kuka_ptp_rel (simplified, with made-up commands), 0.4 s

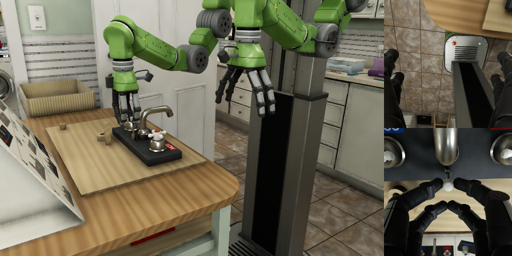R joints -11 7 28 80 114 154 41, 513 -116 108, 0 0 -100, 9 100 0, 12, tips 19 -13 147, 18 15 147, -18 6 147, -18 -8 147. L joints -1 -62 93 87 71 -161 162, 337 194 198, 0 0 -100, 0 -100 0, 126, tips 18 74 147, 18 -74 147, -18 -74 147, -18 74 147. Torso joints 821. Base. Camera 906 719 406, -58 -75 -34, -79 61 1

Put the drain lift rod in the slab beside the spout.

R: PTP_REL {A1 -0.02, A2 -0.91, A3 3.12, A4 -1.20, A5 -2.56, A6 2.90, A7 -2.54}
R: GRIP(25.6)
R: SET_thumb({thumb_x 0.0, thumb_y -9.5, thumb_z 0.3})
R: SET_index({index_x 0.0, index_y 9.1, index_z 0.2})
R: SET_middle({middle_x 0.0, middle_y 13.3, middle_z 0.2})
R: SET_ring({ring_x 0.0, ring_y -13.0, ring_z 0.3})
